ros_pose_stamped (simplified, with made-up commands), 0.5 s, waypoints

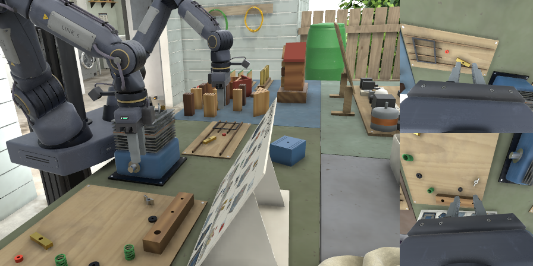R 456 -258 163, -1 0 -100, -34 94 1, 32. L 446 242 154, 0 0 -100, 22 -98 0, 26. Base. Camera 926 -806 462, -45 82 -34, 88 47 -5
right_pose: {position: {x: 0.4557, y: -0.2582, z: 0.1634}, orientation: {x: 0.174, y: -0.985, z: -0.002, w: 0.004}}
right_gripper: {position: 0.0317}
left_pose: {position: {x: 0.4461, y: 0.2421, z: 0.1542}, orientation: {x: 0.994, y: 0.110, z: -0.001, w: 0.000}}
left_gripper: {position: 0.0260}
base: {forward: 0.0000, left: 0.0000, turn_left: 0.000}

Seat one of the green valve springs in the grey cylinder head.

right_pose: {position: {x: 0.5247, y: -0.4036, z: 0.0666}, orientation: {x: 0.247, y: -0.969, z: -0.002, w: 0.002}}
left_pose: {position: {x: 0.4460, y: 0.2418, z: 0.1542}, orientation: {x: 0.994, y: 0.110, z: -0.001, w: 0.000}}
